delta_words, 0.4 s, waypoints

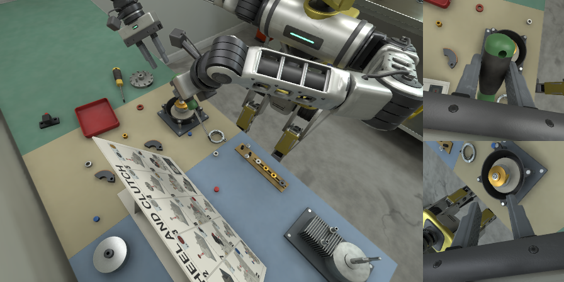R -143 396 554, 45 82 -34, -88 47 -5, 34. L -54 366 403, -43 76 49, 75 0 66, 31. Base. Camera 594, 4 83 56, 100 -5 0

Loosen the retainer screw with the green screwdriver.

R down 1 tipaway 17 cw 32 tipright 13 L left 10 up 27 away 37 tipaway 13 cw 7 tipleft 10 close 31 B500500500
